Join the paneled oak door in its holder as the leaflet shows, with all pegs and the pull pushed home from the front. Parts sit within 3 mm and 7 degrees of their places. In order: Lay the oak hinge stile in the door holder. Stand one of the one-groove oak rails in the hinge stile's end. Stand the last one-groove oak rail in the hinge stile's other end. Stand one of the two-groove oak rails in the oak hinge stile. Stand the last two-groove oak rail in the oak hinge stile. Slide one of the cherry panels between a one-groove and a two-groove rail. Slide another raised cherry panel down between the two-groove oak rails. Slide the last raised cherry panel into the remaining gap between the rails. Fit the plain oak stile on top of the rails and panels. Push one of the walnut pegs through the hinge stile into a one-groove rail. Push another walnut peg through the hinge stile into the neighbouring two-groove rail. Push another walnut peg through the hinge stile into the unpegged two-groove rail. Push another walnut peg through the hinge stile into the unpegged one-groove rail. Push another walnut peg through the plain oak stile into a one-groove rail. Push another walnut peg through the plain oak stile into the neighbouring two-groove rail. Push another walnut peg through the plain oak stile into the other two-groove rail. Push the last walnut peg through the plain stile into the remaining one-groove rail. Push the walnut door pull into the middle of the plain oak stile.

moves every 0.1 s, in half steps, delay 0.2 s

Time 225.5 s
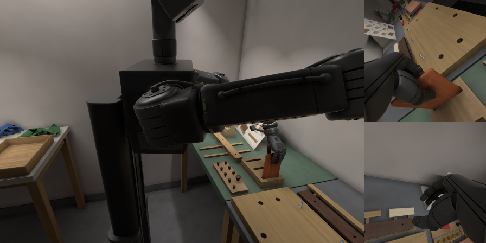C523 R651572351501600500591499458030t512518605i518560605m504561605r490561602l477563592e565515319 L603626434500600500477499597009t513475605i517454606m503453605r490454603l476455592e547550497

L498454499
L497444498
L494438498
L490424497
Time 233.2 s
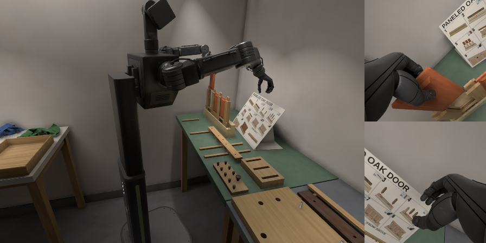C523 R625572537501600501600499509030t512518605i518560605m504561605r490561602l477563592e566515466 L563562636495600501401495485008t513474604i518453606m504453606r489455602l477457592e472523609

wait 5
L496496495
hold
hold
hold
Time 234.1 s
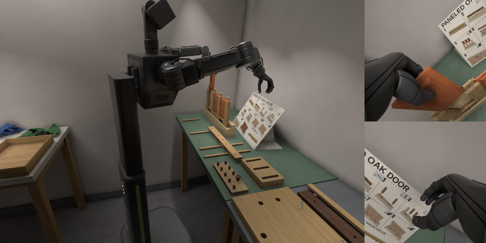C523 R625572537501600501600499509030t512518605i518560605m504561605r490561602l477563592e566515466 L563563636495600501401495485008t513474604i518453606m504453606r489455602l477457592e472523609

hold
L496500495501502498500
L496502495502502497500
L496506495504502495500t498483494m500502499l502501499
L495508496
L495508496
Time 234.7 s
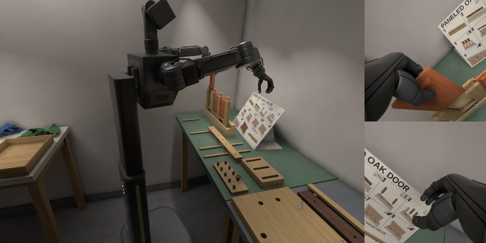C523 R625572537501600501600499509030t512518605i518560605m504561605r490561602l477563592e566515466 L563564636496600502401497486008t513474604i518453606m504453605r489455602l477457592e471523609

L498508496
L498508496l500501500
L498508496
hold
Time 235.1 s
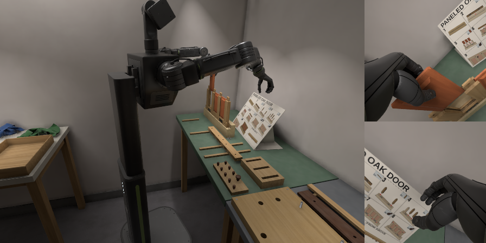C523 R625572537501600501600499509030t512518605i518560605m504561605r490561602l477563592e566515466 L563565636497600503401498486008t513474604i518453606m504453605r489455602l478457592e470524610

L498502496
hold
hold
hold
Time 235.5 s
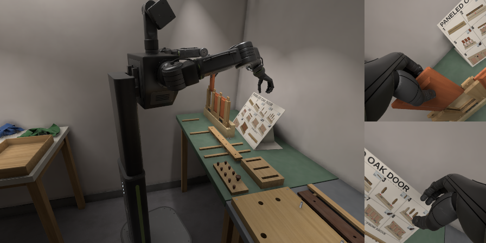C523 R625572537501600501600499509030t512518605i518560605m504561605r490561602l477563592e566515466 L563567636497600503401498486008t513474604i518453606m504453605r489455602l477457592e470525610

L498506496
L498518496
L498538496
L498556496
L498566496
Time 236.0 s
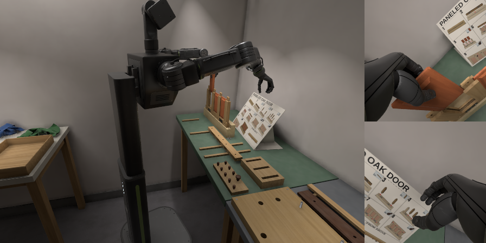C523 R625572537501600501600499509030t512518605i518560605m504561605r490561602l477563592e566515466 L563569636497600503401498486008t513474604i518453606m504453605r489455602l477456592e470526610

L498570496498502499500
L498570496e512526497
L498572496e514528498
L499572494500500500500
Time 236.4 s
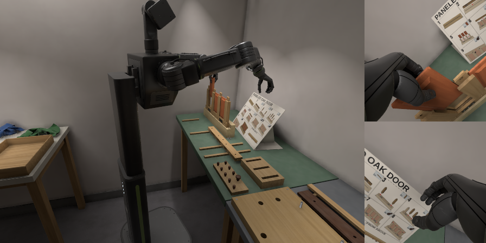C523 R625572537501600501600499509030t512518605i518560605m504561605r490561602l477563592e566515466 L563581636497600502401498487008t513474604i518453606m504453605r489455602l477456592e470531610

L498570496
L499568494
L498566496t499483494r501502499l499501499
L498554496
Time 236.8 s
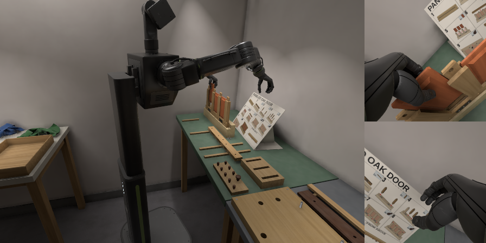C523 R625572537501600501600499509030t512518605i518560605m504561605r490561602l477563592e566515466 L563593636497600502401498487008t513474604i518453606m504453605r489455602l477457592e471536610

L498542496
L496530495
L498522496
L498514496
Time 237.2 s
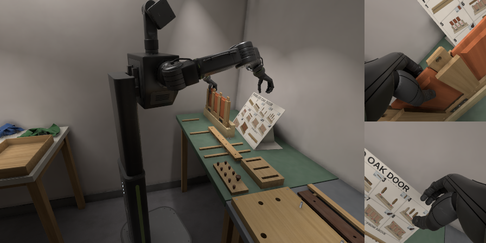C523 R625572537501600501600499509030t512518605i518560605m504561605r490561602l477563592e566515466 L563601636497600502401498487008t513474604i518453606m504453605r490455602l476457591e472540609

L498508496
Lr500501499l502501500
hold
hold
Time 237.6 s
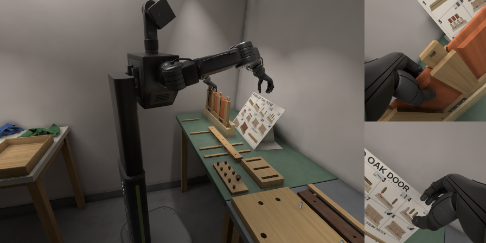C523 R625572537501600501600499509030t512518605i518560605m504561605r490561602l477563592e566515466 L563604636497600502401498487008t513474604i518453606m504453605r490455601l477456592e473541609

R486512495t500495500i500506500m500505500r500506500l500505500 Lt499491498i499506498m500501500r500501500l500501500
R473528490500498500500t500489500i500512500m500511500r500511500l500511500 Lt500501500i500501500m500501500r500500501l499500500
R452554484500496500500t500485500i500516500m500515500r500515500l500515499 Li500499500m500499500r500499500l499499500
R434576478500494500500 Lt500501500i500498500m500498500r500498500l501499499
R418594476500494500500i500506500e509514474 Lt500501500i500497500m500497500r500497500l500497500
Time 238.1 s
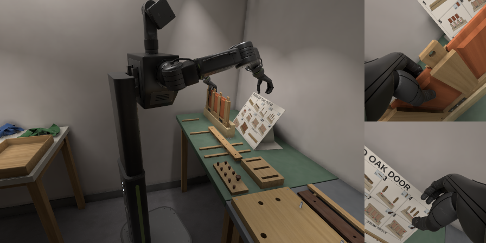C523 R623574536501600501600499510044t512511605i518568605m504568605r490568602l477571592e567515464 L563604636497600502401498487010t513476605i518452606m504453606r490454602l476457592e473541609

R409604472499494502500 L498494496t500502500i500497500m500496500r500497500l500496500
R407606471499494502500 L498480496t500507500i500490500m500490500r500489500l499490500
R409604472499494502500 L498464496t500507500i500489500m500489500r500491500l499486500
R412602474499492502500e512558484 L499446494t500504500r500491500
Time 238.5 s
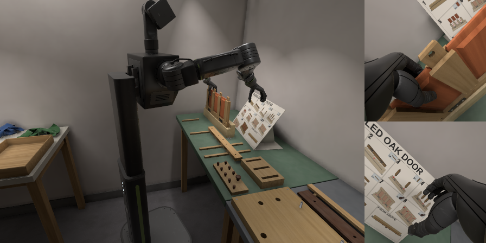C523 R610590533501600501599498513062t512502605i518577605m504576605r490577602l477579590e569518459 L563604636497600502401498487015t513477605i518449606m504449605r490451602l477453592e473541609

R412600474 L501434496r500494500l500491500
R412600474500492503500 L501424496l501495500
R412600474 L501414496e502460501
R413600473500492500500 L498398496e504452501
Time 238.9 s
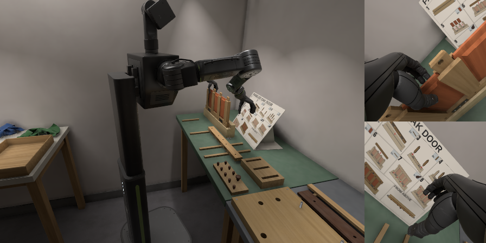C523 R596606529501600500599499517062t512502605i518577605m504576605r490577602l477579590e570527457 L563595636497600502401498487031t513482605i518439606m504439606r490440602l476439592e471537610

R413600476500494500500 L498388496
R412602474500492500500e495566516 L498398496
R413604476e492570521 L498420496
R428596479499494502500e489568522 L498452496
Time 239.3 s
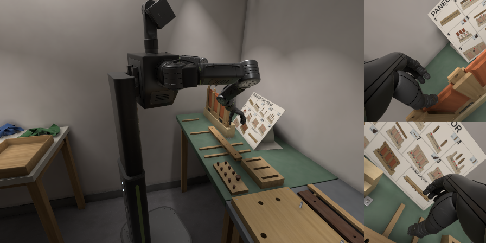C523 R582623525501600500598499521062t512502605i518577605m504576605r490577602l477579590e570537459 L564579636498600502401498487031t513482605i518439606m504439606r490439602l477437592e470529610

R449586485e487562520 L498476496
R473564490
R485546494
R494524495
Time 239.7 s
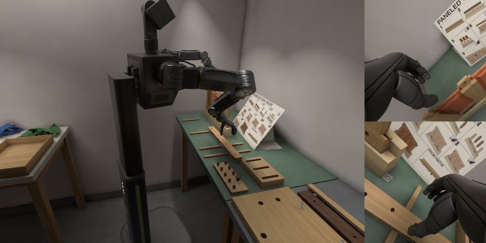C523 R571639522500600499597500524062t512502605i518577605m504576605r490577602l477579590e568547462 L564571636497600502401498487031t513482605i518439606m504439606r490439602l477437592e470527610

hold
hold
hold
hold
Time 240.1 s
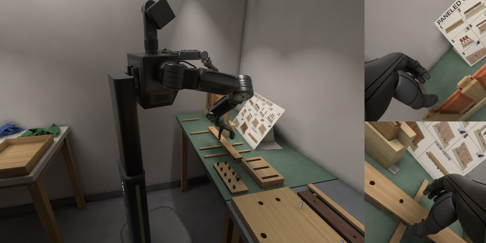C523 R570643522500600499597500524062t512502605i518577605m504576605r490577602l477579590e568550463 L564571636497600502401498487031t513482605i518439606m504439606r490439602l477437592e470527610

hold
R500500500
hold
R500500500
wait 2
R500504497503500500500
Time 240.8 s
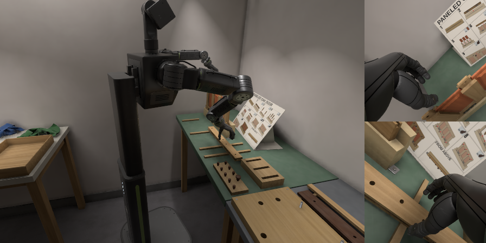C523 R570643522500600499597500524062t512502605i518577605m504576605r490577602l477579590e568550463 L564571636497600502401498487031t513482605i518439606m504439606r490439602l477437592e470527610

R500510497
R500520497e495524496
R498528499e493536490
R497534498
R498538496
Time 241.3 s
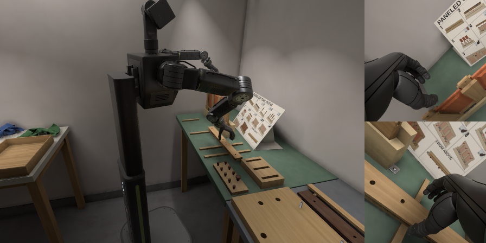C523 R570645522500600500597500524062t512502605i518577605m504576605r490577602l477579590e567553462 L564571636497600502401498487031t513482605i518439606m504439606r490439602l477437592e470527610

R498532496
R500524497
hold
hold
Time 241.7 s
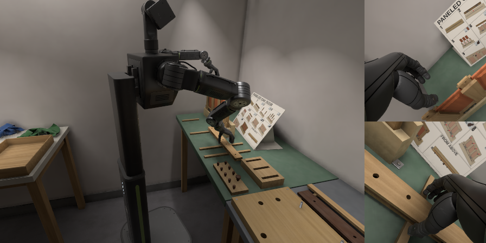C523 R570651522500600500597500524062t512502605i518577605m504576605r490577602l477579590e566558462 L564571636497600502401498487031t513482605i518439606m504439606r490439602l477437592e470527610

hold
Rt500501500i500497500m500497500r500497500l500499501
Rt500504500i500494500m500495500r500495500l500497501
Rl500496501
Rt500504500i500494500m500495500r500495500l500495501
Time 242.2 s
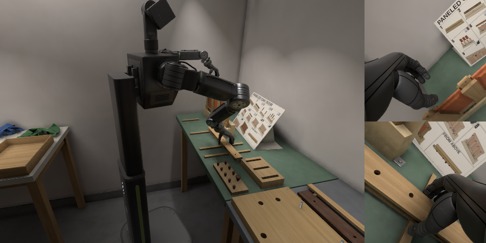C523 R570652522500600500597500524060t512502605i518575605m504575605r490575602l477578591e565559462 L564571636497600502401498487031t513482605i518439606m504439606r490439602l477437592e470527610

Rt500504500i500495500m500495500r500495500l499497500
Ri500495500m500495500r500495500l499499499
Rt500503500i500495500m500495500r500495500l499501499
Rt500504500i500495500m500495500r500495500l499502498
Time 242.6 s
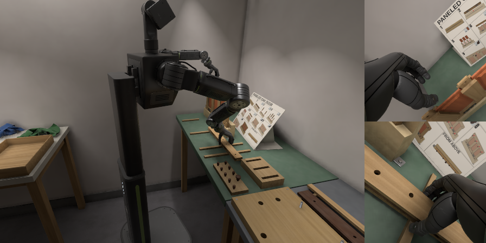C523 R570652522500600500597500524049t512507605i518568605m504569605r490569602l478569593e565559462 L564571636497600502401498487031t513482605i518439606m504439606r490439602l477437592e470527610

Rt500504500i500498500m500495500r500495500
R497500498t500504500i500501500m500495500r500495500l500503499
Rt500506499i500497499m500498499r500499500
Rt501521496i500489498m500495498r500497499l500499500
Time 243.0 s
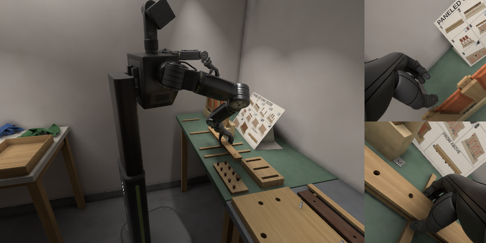C523 R570652522500600501597500524042t512510605i518565605m504564606r490564602l477570592e565559462 L564571636497600502401498487031t513482605i518439606m504439606r490439602l477437592e470527610

Rt503533491i499483496m500492497r500495499l500499500
Rt503535489i499482496m500490497
Rt503535489i499480495m500488497l499500500
hold
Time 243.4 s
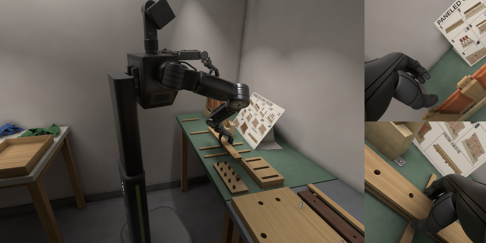C523 R570653522500600501597500524038t513513604i517564605m504564605r489564602l477570592e565559462 L564571636497600502401498487031t513482605i518439606m504439606r490439602l477437592e470527610

Ri500479495r501494499
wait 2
R500488497 L489502484495496504500t500504500i500496500m500495500r500495500l500495500
R500474497 L475506469490494507500t500505500
R498454499500498500500 L455512444482488514500
